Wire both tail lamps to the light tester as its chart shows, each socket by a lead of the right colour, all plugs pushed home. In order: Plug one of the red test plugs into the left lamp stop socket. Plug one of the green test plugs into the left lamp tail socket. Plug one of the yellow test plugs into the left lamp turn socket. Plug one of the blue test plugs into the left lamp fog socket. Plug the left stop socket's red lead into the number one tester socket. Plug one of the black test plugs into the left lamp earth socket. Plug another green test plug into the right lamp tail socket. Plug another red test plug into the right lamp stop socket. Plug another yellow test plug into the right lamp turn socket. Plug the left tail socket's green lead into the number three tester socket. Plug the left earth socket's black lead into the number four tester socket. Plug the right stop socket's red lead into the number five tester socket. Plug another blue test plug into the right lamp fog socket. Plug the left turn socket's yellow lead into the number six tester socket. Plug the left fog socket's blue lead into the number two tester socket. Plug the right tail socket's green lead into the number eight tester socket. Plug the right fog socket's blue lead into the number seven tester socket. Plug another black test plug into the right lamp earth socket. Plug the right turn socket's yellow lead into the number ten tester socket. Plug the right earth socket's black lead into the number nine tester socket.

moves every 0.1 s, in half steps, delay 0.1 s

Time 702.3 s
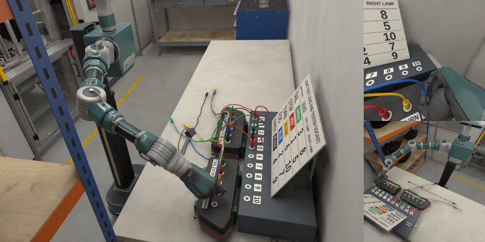C534 R515673409548582532558498419002t517535606i519558608m506546562r490543556l478542551e412614461

R497512503501500502500t502514493i502486492
R497510503t502516492i502485491
R498512505t502518490i503484489
R496514506i504483489
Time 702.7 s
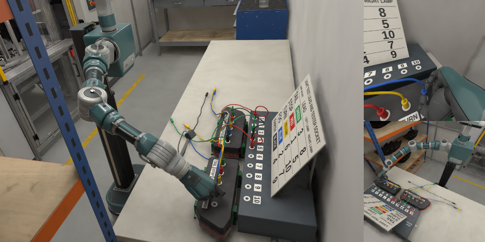C534 R515675409548582532558498419002t519534606i518558607m506546562r490543556l478542551e412616462

R498516505t501519489
R498518505
R498520505
R498516505
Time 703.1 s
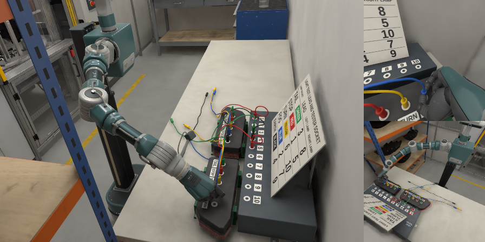C534 R514676409548582532558498419002t519534606i518558607m506546562r490543556l478542551e413616462

hold
hold
R498506505t500514493i502488493
R500498504500500500500t500504498i501496498
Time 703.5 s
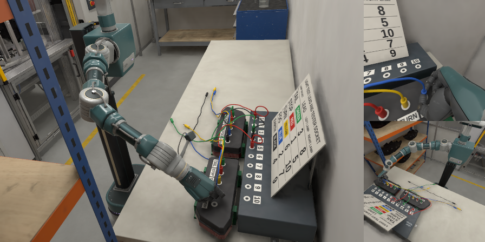C534 R514676409548582532558498418002t519534606i518558607m506546562r490543556l478542551e413617462

Rt500499500i500501500
R500496504t500498500
Rt500498500i499503500
R497494503t500497500i500503500
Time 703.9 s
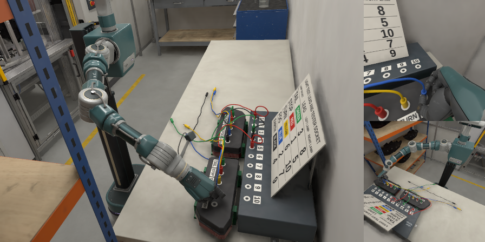C534 R515676409548582532558498418004t519533606i518558607m506546562r490543556l478542551e413616462

R483480496t500494501i499506500m500499502r500499502l500499501
R471464488t499495500m500499506r500498504l500498504
R466442485t499498500m500500507r500497505l501498506
R471426488m500500506r500498506l500500504
